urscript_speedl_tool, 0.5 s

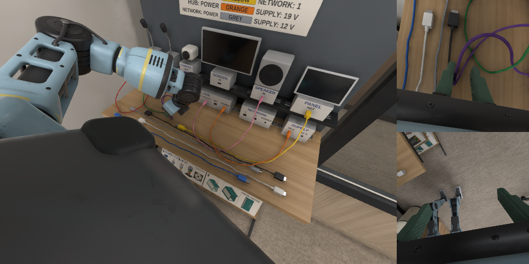R 416 201 -47, 0 100 0, 71 0 -70, 110. L -121 461 496, -46 81 35, 61 0 80, 26. Base. Head 44 50. Camera 508, 0 77 64, 100 0 0

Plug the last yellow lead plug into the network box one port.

speedl(in_tool([0.000, 0.000, 0.000, 0.00, 0.00, 0.00]), a=5) # right
rq_move(0) # right
speedl(in_tool([-0.056, -0.011, -0.065, 0.13, 0.00, -0.19]), a=5) # left
rq_move(194) # left
set_base([0.000, 0.000, 0.000])
set_head([0.00, 0.00])
